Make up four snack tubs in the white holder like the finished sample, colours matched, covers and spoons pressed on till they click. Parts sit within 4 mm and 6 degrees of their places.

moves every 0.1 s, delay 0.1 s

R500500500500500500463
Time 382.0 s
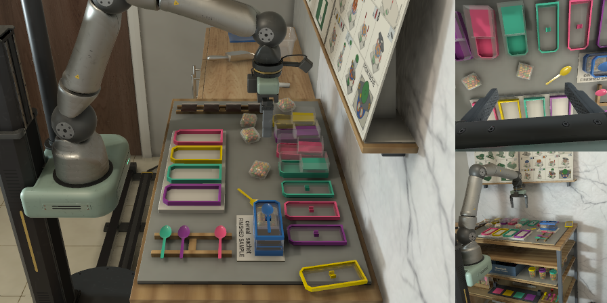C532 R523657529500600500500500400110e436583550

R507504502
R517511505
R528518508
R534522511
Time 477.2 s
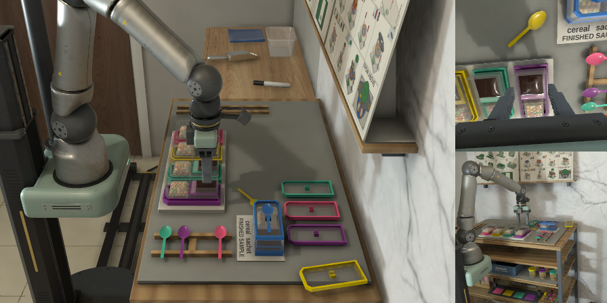C532 R490677507500600500500500400055e419578547

R552498506
R553499507
R553500506
R554501506
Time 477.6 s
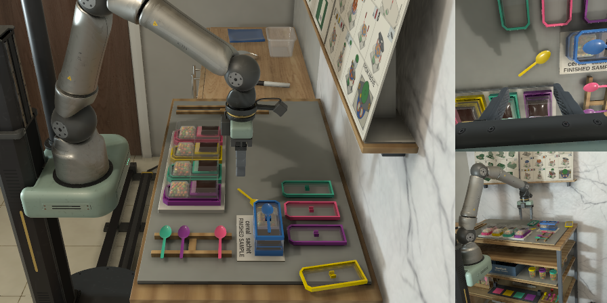C532 R511674510499600500500500400073e433583542

R553501507
R552500507500501498500
R548501506499501494500
R542504504499500491500
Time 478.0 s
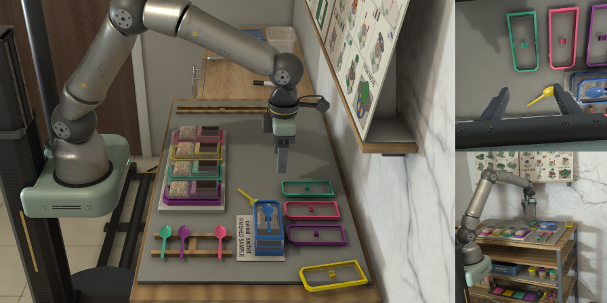C532 R534674513500600500500500400073e450593539

R533513503500500490500
R525523502500500492500
R512526502500500501500
R501523501500500509500
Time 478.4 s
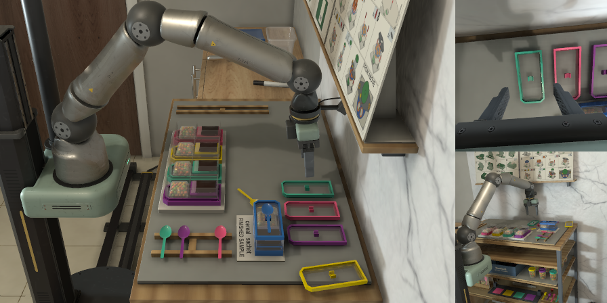C532 R549680515512599500499500400073e458598538

R498513500500500508500
hold
hold
hold
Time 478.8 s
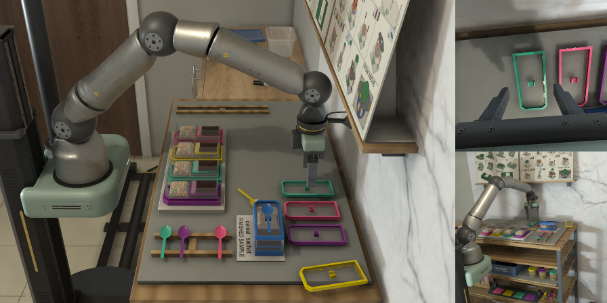C532 R550686515503600500499500400073e463604537

R499512500500500501500
R499522500500499503500
R500525500
R500520500
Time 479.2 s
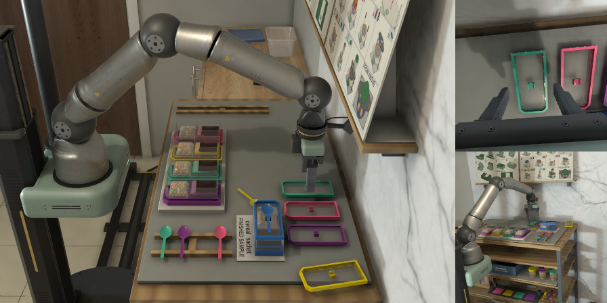C532 R549691515501600500500500400073e465605537

R499511500
hold
hold
R500500500500500500473
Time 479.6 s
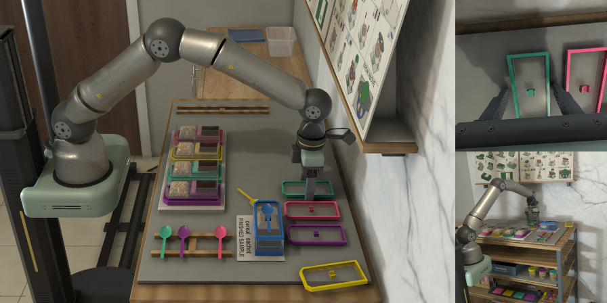C532 R549696515500600500500500400073e467607536

hold
hold
hold
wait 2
R500484500
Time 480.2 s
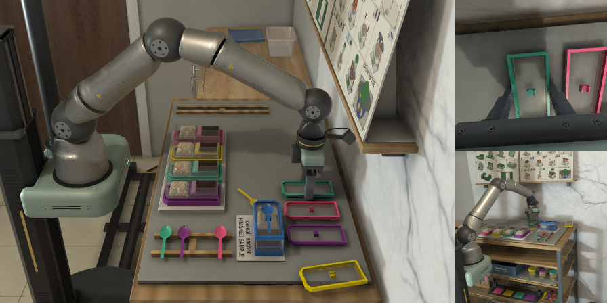C532 R549696515500600500500500400058e467607536

R501470500500500499500
R502467501500500493500
R502472500500500489500
R496470501500500492500
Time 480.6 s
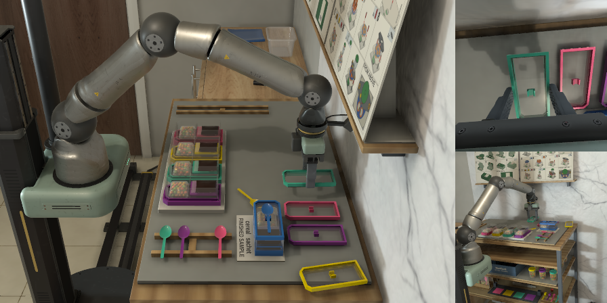C532 R550687516504600500500500400058e463603537

R489471502
R478480505500500506500
R467490506500500512500
R459497509500500509500
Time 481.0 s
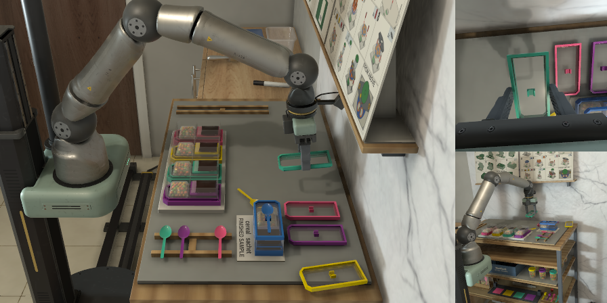C532 R544675516508600500500500400058e455596539

R452499510
R449499510
R449500510
R449500511
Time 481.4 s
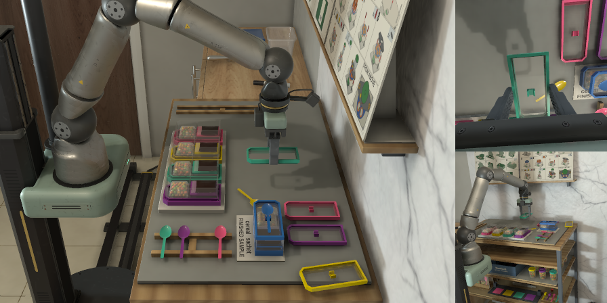C532 R525674520501600500500500400058e441587543

R449500511
R449500511
R449500511
R449500511
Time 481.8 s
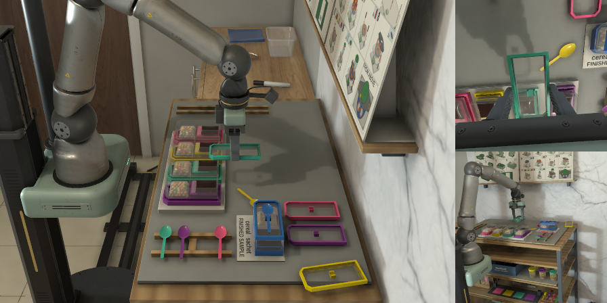C532 R505674524501600500500500400058e422579550

R452503511
R464511508
R477518505
R489513502501500501500
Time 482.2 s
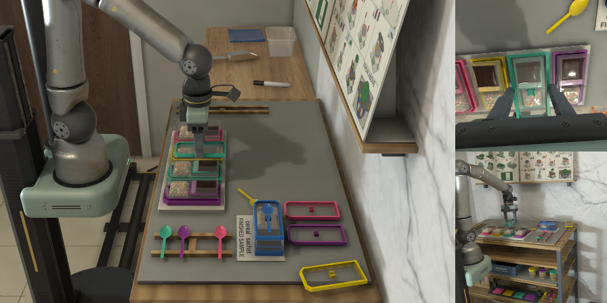C532 R482677529501600500500500400058e406576556

R497504500
hold
hold
R500504500
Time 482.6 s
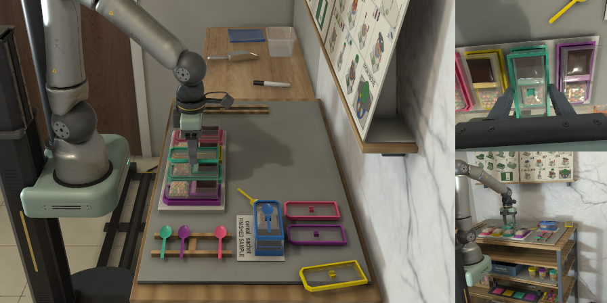C532 R479680529500600500500500400058e406575556

R501508500
R501509500
R500509500
R500509500
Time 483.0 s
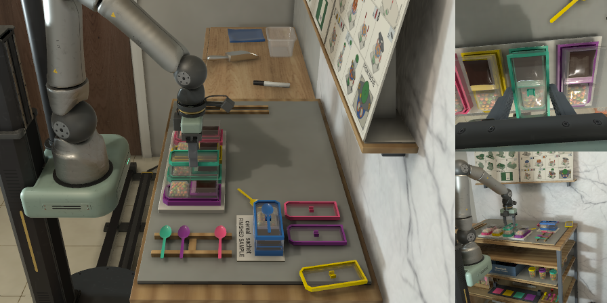C532 R479683529500600500500500400058e407576555

R500511501
hold
R500510501
hold
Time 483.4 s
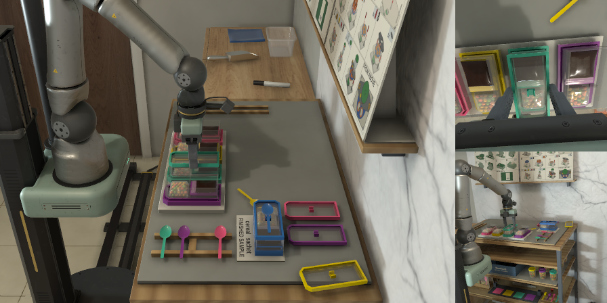C532 R479683529500600500500500400058e408576555

hold
R500503500
R500496500
R500495500
hold
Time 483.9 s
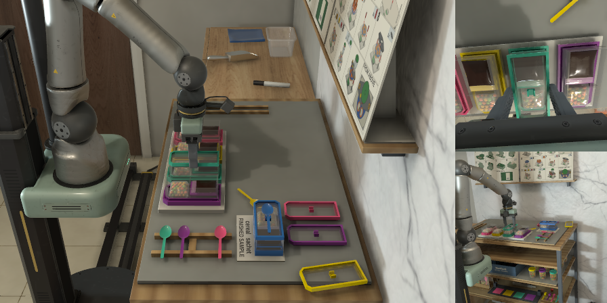C532 R479682529500600500500500400058e407576555

R500499500
hold
hold
R500503500
R500505500500500500515
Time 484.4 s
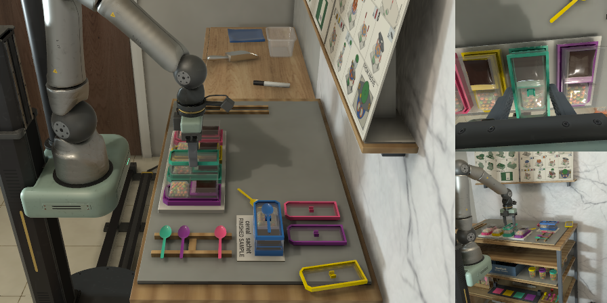C532 R479682529500600500500500400058e407576555

hold
hold
hold
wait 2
R505485498
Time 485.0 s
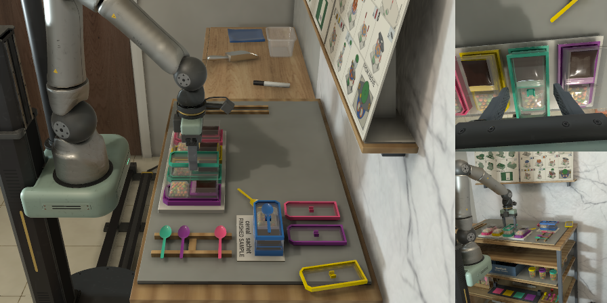C532 R479683529500600500500500400073e408576555

R513472493
R528477485
R542490478
R548498475
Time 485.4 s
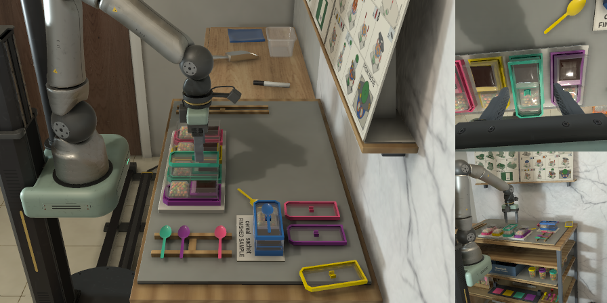C532 R486675526500600500500500400073e410576554

R548500475
R549501475
R549501475499501500500e541518477
R548500474
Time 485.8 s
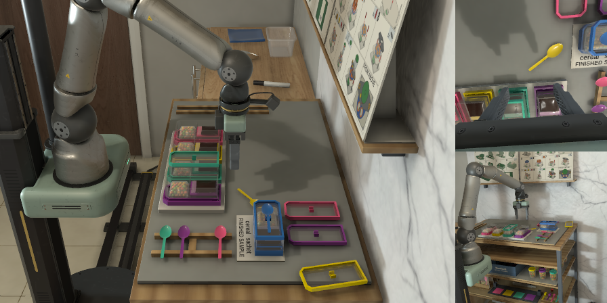C532 R507674516500600501500501400073e429581546

R548500474
R549501475
R548501476500500498500
R545501477500500495500
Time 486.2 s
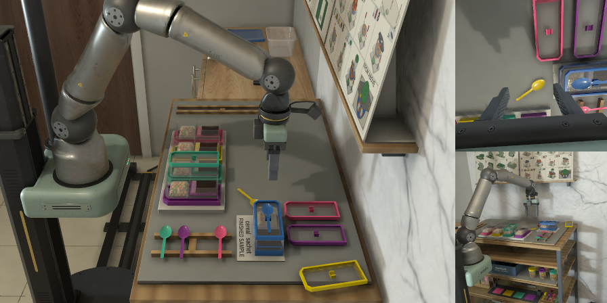C532 R529674504499600500499500400073e448592536

R541502479500500491500
R535512484500500489500
R526523488499500491500
R513526493499500500500
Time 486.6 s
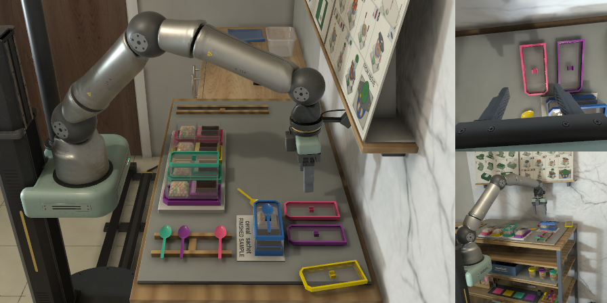C532 R547677496510600501499501400073e459602529

R502523498500500509500
R498514501500500509500
hold
hold
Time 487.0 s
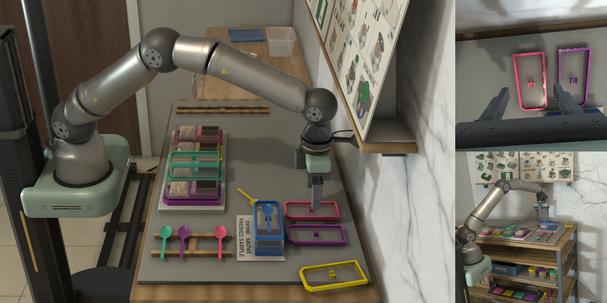C532 R550686494503600500499500400073e466610528

hold
R500511499500500501500
R499522500500500502500
R499525500500500502500
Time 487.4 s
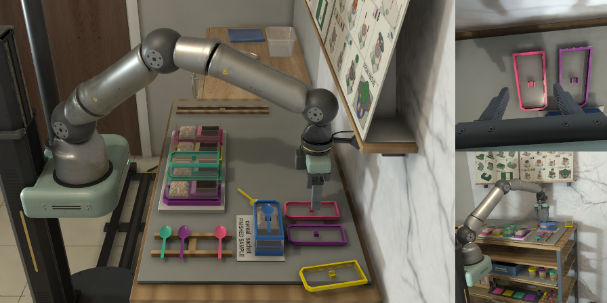C532 R550686494502600500499500400073e466611528

R499519500
R500511500
hold
R500500500
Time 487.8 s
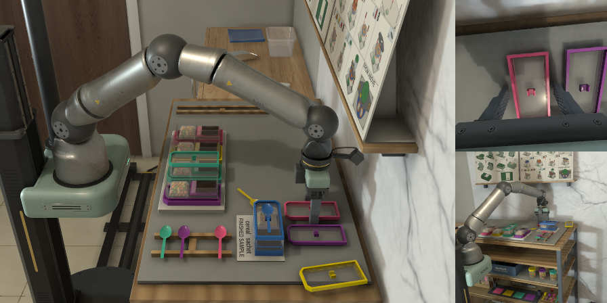C532 R549696494500600500499500400073e468613527

R500500500500499500473
hold
hold
hold
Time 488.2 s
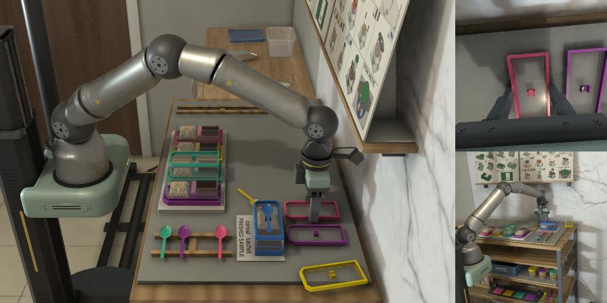C532 R549696494500600500500500400058e468613527

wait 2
R500483500
R500468500500500499500
R502465500500500493500
R502471501500501488500
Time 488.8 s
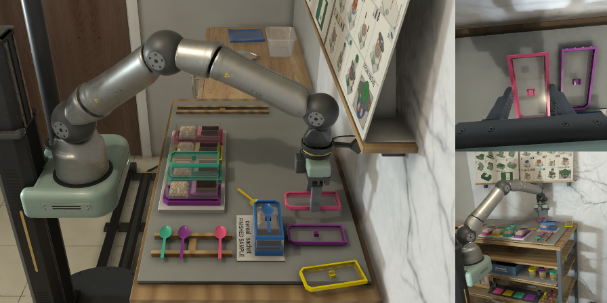C532 R549687494502600500500500400058e467611528

R496470507500501491500
R487470516500500499500
R476481527500499508500
R467493536501500512500
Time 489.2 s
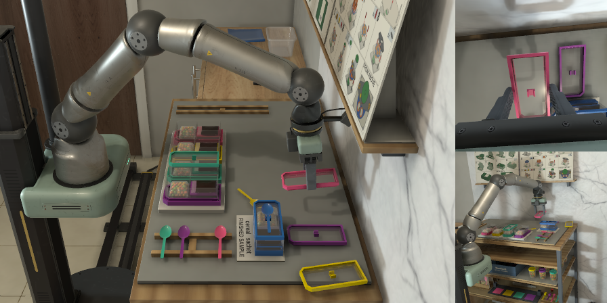C532 R546675499510599500500500400058e458601531

R464499541500500509500
R463500542
R464500543
R464500542
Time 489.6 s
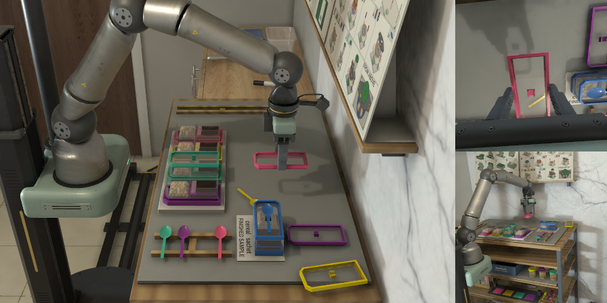C532 R530674516500600499500499400058e448591540

R464500542
R464500542501500500500
R465500542
R465500542
